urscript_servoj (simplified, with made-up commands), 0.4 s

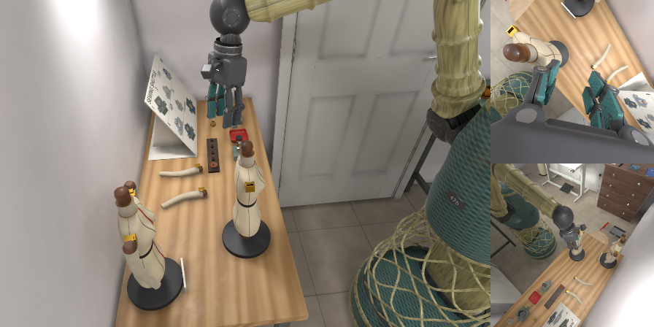R joints 155 -2 -7 80 13 -69 145, 824 -234 1171, 13 12 -98, 43 -90 -5, 51. Torso joints 485. Base. Camera 953 425 1614, -20 -71 -67, -96 27 0
servoj([2.7030, -0.0352, -0.1249, 1.4019, 0.2343, -1.1961, 2.5310])
rq_move(138)
set_torso([0.485])
set_base([0.000, 0.000, 0.0000])

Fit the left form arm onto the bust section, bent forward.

servoj([2.6254, -0.0160, -0.1792, 1.4695, 0.2662, -0.9799, 2.6225])
rq_move(145)
set_base([0.000, 0.000, -0.0006])
